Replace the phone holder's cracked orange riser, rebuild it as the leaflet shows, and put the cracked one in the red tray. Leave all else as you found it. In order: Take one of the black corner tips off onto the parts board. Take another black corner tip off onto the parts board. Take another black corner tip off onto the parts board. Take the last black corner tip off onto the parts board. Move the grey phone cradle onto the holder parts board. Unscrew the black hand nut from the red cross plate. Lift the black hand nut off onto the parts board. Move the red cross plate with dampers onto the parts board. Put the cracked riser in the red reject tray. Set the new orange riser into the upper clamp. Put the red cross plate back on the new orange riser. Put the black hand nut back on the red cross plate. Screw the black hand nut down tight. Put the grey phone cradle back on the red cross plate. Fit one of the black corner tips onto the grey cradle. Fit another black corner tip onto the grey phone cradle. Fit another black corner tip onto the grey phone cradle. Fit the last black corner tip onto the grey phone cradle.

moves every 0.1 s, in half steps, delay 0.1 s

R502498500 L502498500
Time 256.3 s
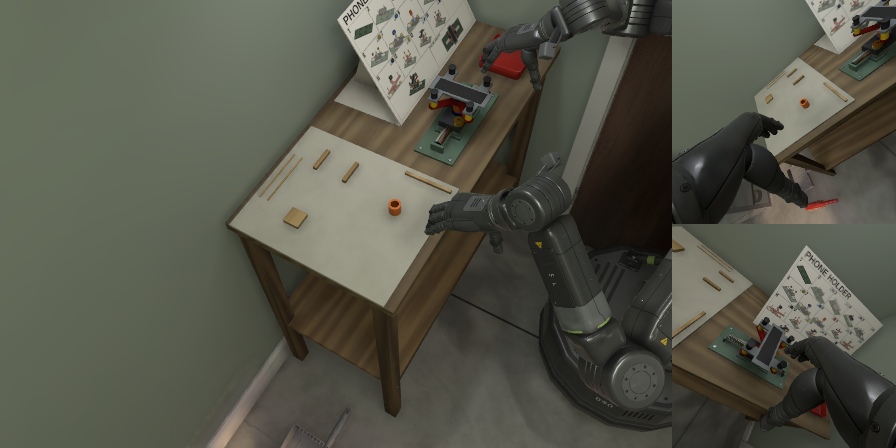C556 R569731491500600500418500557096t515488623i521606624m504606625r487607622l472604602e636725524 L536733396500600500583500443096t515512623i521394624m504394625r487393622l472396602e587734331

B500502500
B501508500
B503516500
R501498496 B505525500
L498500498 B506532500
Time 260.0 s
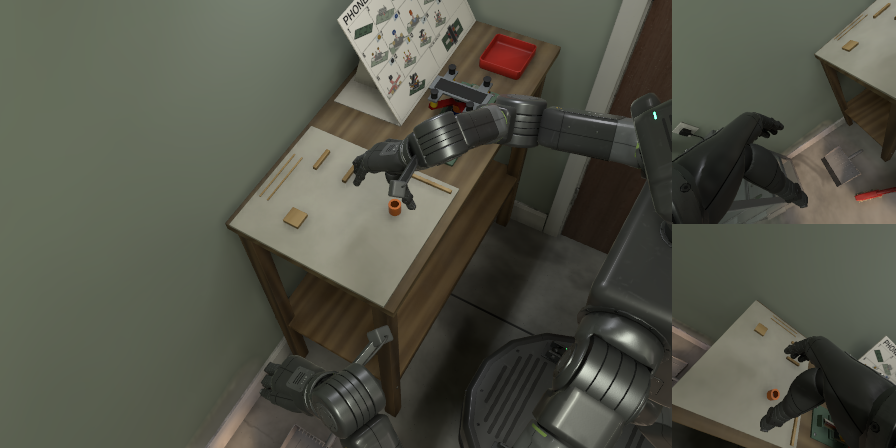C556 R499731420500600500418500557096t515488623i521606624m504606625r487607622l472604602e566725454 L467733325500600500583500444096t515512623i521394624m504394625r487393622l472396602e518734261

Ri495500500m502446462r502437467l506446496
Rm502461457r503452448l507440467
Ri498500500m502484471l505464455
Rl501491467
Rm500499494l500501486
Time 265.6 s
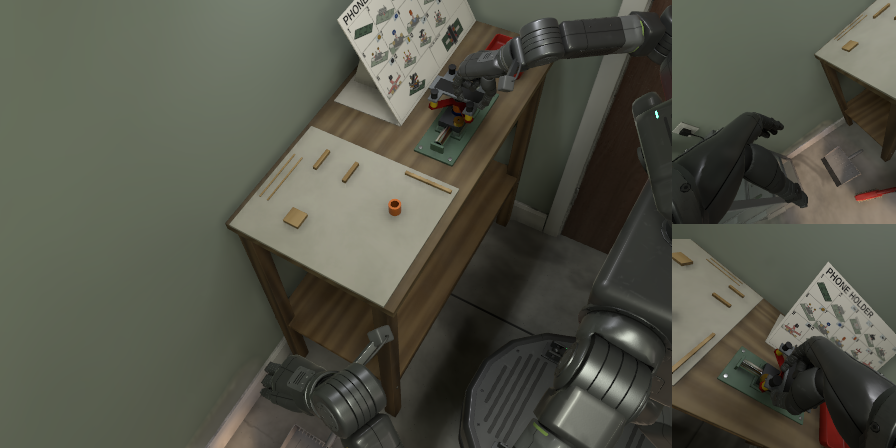C556 R548741484495600503416494554017t515524624i515569626m506543575r490540566l478539560e646712490 L467733325500600500583500444096t515512623i521394624m504394625r487393622l472396602e518734261

Rt500504500i500494500
Rt500504500i500494500
Rt501505500i501494500
Rt500504500i501493500
Rt500505500i500498500
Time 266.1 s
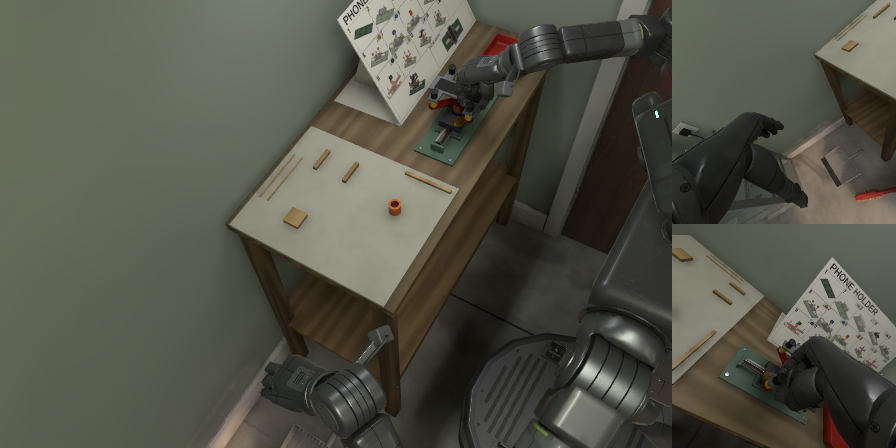C556 R548744484495600503416494554007t515530624i515561626m506543575r490540566l478539560e646713490 L467733325500600500583500444096t515512623i521394624m504394625r487393622l472396602e518734261

Rt500505500i500499499
Rt500504499i501492498m500500499r500500499l500500499
Rt501511496i503484495m500500497r500500497l501500498
Rt502517493i504477491l501500497
R502494500t502519493i504477491m500500497r500500497
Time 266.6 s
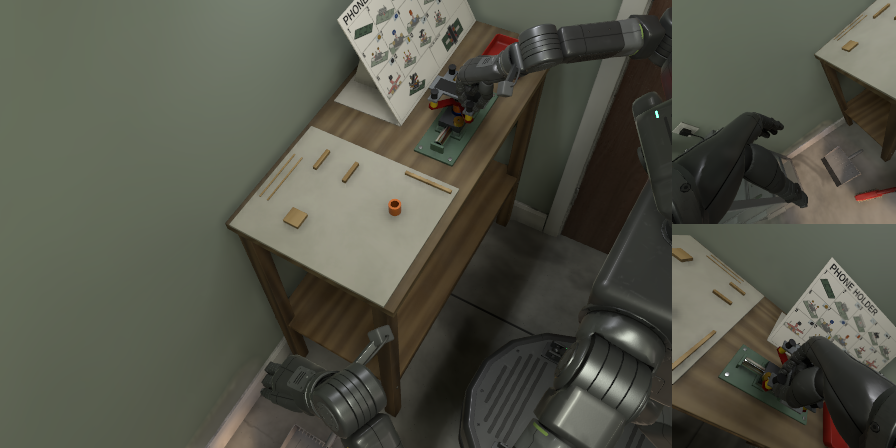C556 R548744484495600503416494554003t515533625i516558626m506544573r490540565l479539559e646713490 L467733325500600500583500444096t515512623i521394624m504394625r487393622l472396602e518734261

R502486498m500500497r500500497l501500497
R502478498i504479491m500500497r500500497
R502470498t502519493m500500497r500500497l501500498
R502462498m500500497r500500497l500500498
R502458496
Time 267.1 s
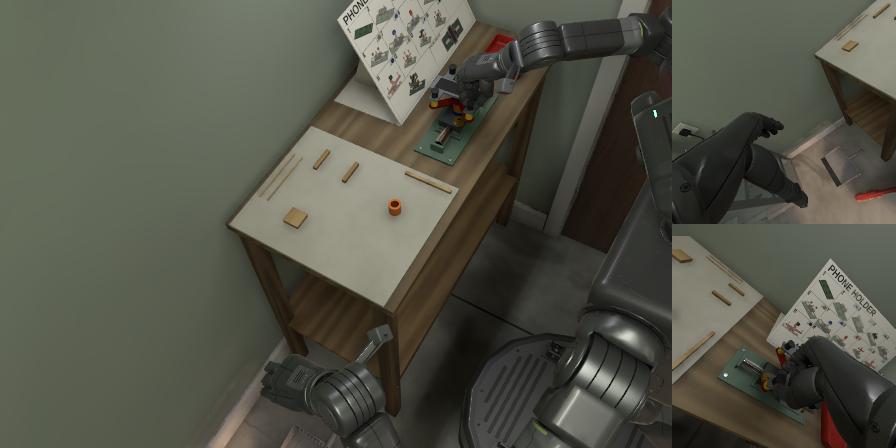C556 R548742485495600503416494554002t515533624i516557626m506544569r490540561l479539555e646713490 L467733326500600500583500444096t515512623i521394624m504394625r487393622l472396602e518734261

R502474498t503520493m500500497r500501498l500501498
hold
Rm500500497r500501498
Rm500501498r499501499l500501499
hold
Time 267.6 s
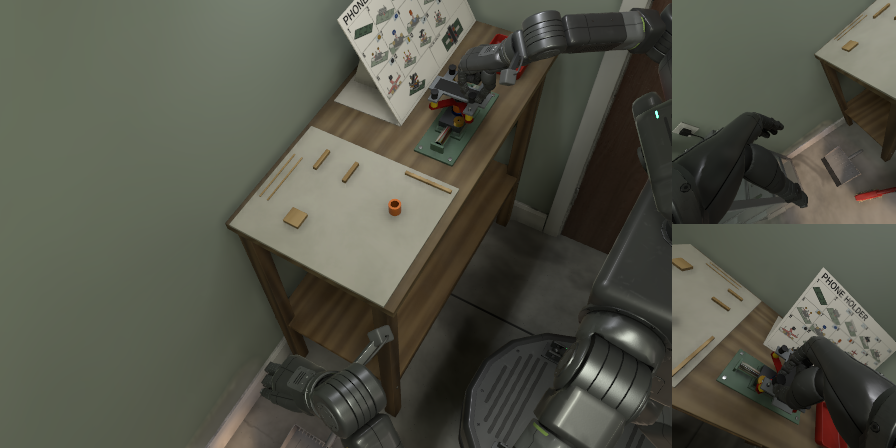C556 R548736484495600503416494554002t515533624i516556626m506544564r491541557l479540552e645711490 L467733325500600500583500444096t515512623i521394624m504394625r487393622l472396602e518734261

hold
R477498487t503518494i503483493m500500499r500501499l500501499
R453496472t503517495i503484494
R423494452t502516495i502485494r500502499
R405494441t502515495
R393494434i502486495
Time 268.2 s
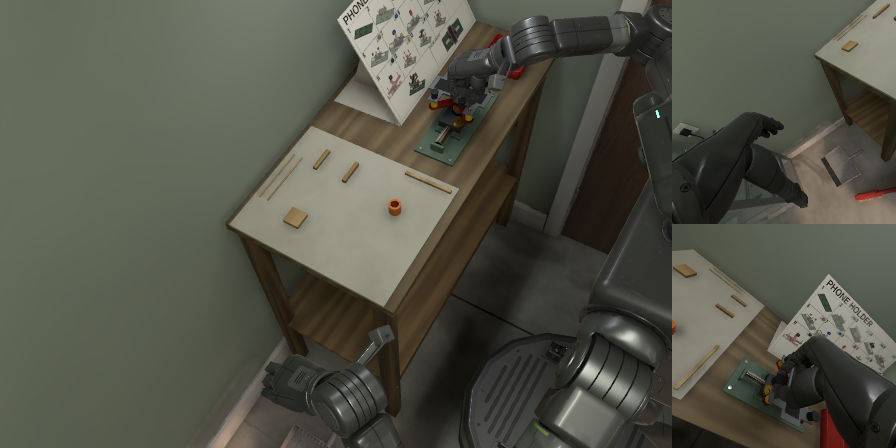C556 R540736480495600503416494554003t515533624i517557626m506545563r490542556l478542551e635713491 L467733325500600500583500444096t515512623i521394624m504394625r487393622l472396602e518734261

R393494434t502514495e371498482
R395498434e379494472
R399506437500500502500t502513496i502486495e387498466
R407530440e402512461
R416556447
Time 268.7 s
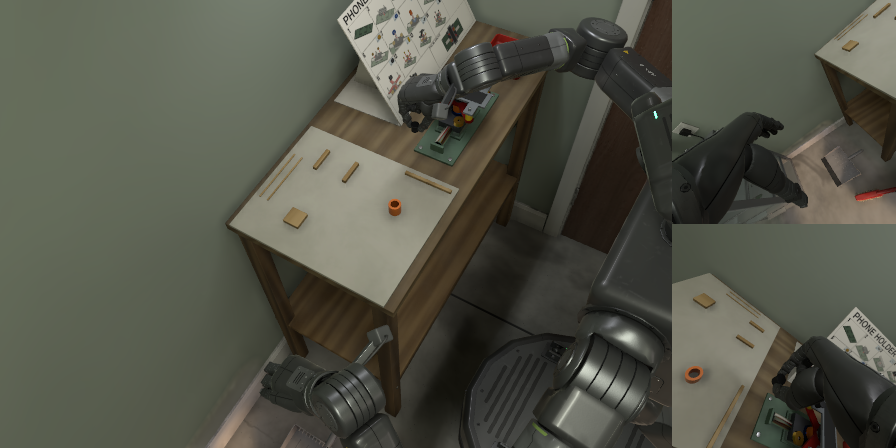C556 R514736464495600503416494554003t515533624i516557626m506545562r490543556l478542551e604713486 L466733325500600500583500444096t515512623i521394624m504394625r487393622l472396602e518734261

R429582455
R440596462
R446604465
R450600467
R461586475e472536468
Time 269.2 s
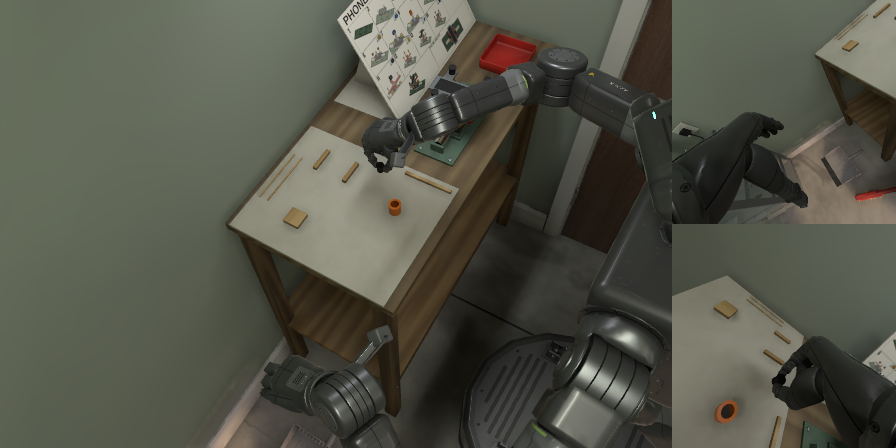C556 R496755453495600503416494554003t516533624i516557626m506545562r490543556l478542551e588722476 L467733325500600500583500444096t515512623i521394624m504394625r487393622l472396602e518734261

R474564483
R491534495
hold
R504500502
hold
